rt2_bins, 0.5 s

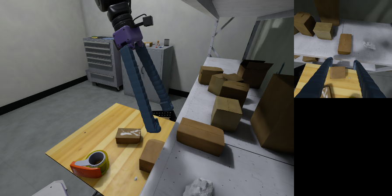R 649 -428 327, 14 -41 -90, -95 -30 -1, 111. Camera 332 -663 620, 63 61 -49, 70 -71 1

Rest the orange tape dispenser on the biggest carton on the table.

0 91 176 102 178 126 120 87
